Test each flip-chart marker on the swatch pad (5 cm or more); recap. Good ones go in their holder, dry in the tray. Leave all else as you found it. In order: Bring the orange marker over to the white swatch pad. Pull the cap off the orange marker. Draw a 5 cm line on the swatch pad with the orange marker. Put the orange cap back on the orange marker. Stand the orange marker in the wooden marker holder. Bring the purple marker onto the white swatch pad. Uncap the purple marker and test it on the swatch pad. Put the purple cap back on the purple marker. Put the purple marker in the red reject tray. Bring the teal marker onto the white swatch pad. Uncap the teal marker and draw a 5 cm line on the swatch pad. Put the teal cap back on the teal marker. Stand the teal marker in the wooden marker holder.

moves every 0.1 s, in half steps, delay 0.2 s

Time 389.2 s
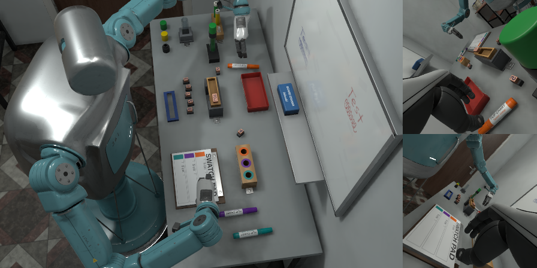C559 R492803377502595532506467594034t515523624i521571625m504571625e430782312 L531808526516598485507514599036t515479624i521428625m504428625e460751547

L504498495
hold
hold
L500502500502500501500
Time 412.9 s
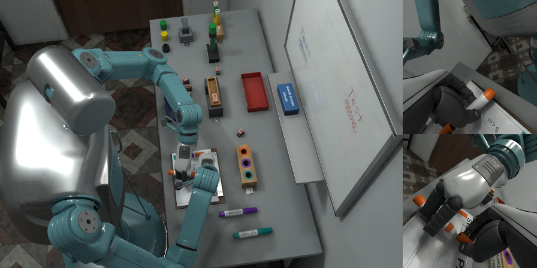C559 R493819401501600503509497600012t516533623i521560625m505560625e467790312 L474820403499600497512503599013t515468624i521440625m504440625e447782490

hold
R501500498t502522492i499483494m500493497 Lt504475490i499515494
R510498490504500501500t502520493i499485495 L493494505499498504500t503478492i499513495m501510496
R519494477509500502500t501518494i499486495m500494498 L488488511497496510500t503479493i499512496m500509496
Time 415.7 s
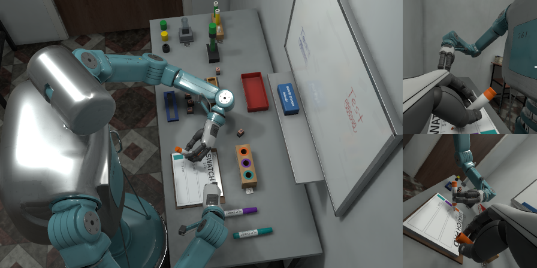C559 R497814377503595530509469595013t515532624i522559625m505560625e452786285 L478815418427560468479525595013t515469625i521440625m504441625e448784487

L506500454
L505500453
L505500453
L505498455
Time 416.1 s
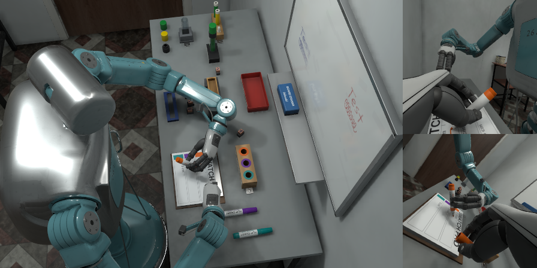C559 R497814377503595530509469595013t516532624i522559625m505560625e452786285 L479815408427560468479524595013t515469625i521440625m504441625e451785482

L503490464501500496500
L500482474503502490500
L494486485503504480500
L488496493507506469500
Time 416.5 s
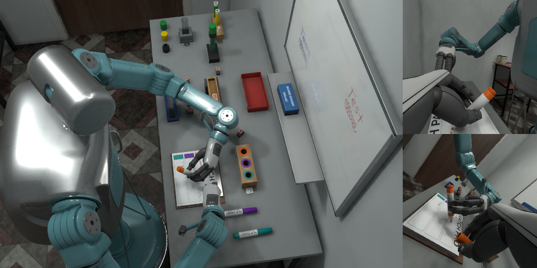C559 R497814377503595530509469595013t516532624i522559625m505560625e452786285 L480814400428562469480524595013t515469625i521440625m504441625e453785476

L484500498509508466500
L484500498510508465500
L487502497510508465500
L487502497507508465500
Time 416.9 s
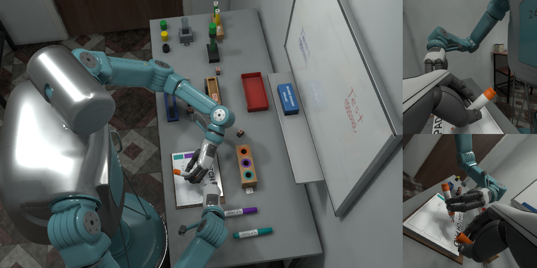C559 R497814377503595530509469595013t516532624i522559625m505560625e452786285 L478814398442578476490522597013t515469625i521440625m504441625e453784479

R500502513494500501500 L485502496507508465500e499486520
R500504528489500501500 L483502496510508465500
R499506546483500502500 L484502498510508465500
R498508557478502503500 L484504498510508465500
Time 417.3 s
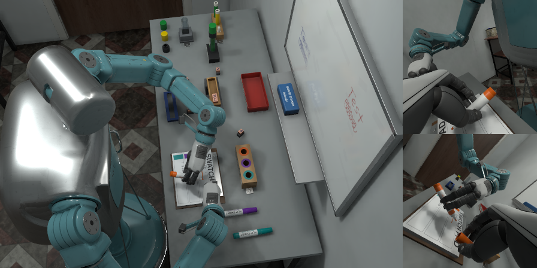C559 R497814379503596528509472596013t516532624i522559625m505560625e452786286 L476815398463592485501517599013t515469625i521440625m504441625e453782483

R497510562475502503500 L485504496509508466500
R499510558475500503500 L484504498508508468500
R499506546480500502500 L488504498506508474500
R498502532487500500500t502515495m500497499 L491502498505506481500
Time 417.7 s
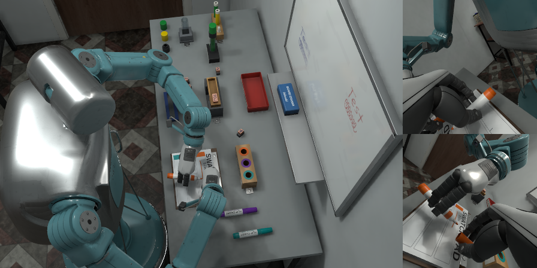C559 R496816390501599512510488599013t516532624i522559625m505560625e461788298 L474816397487599493510508599013t515469625i521440625m504441625e452780486

R498502516 L496500499503502490500
R501500506 L498500499
hold
hold
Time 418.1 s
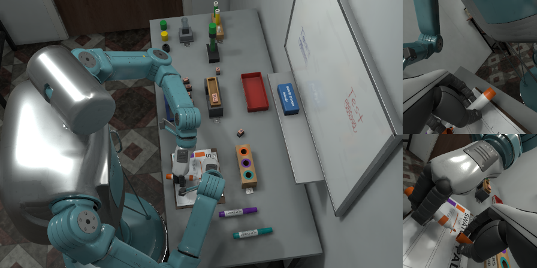C559 R496817395500600504510496599013t516532624i522559626m505560625e467788307 L473816397500600497514503599013t515469625i521440625m504441625e452779487

R500500500500502503500 L502502501500502503500
R496498502501504506500 L504502501
R493498502501502506500 L508502499
R489500501 L513500500
R486500502 L513500500
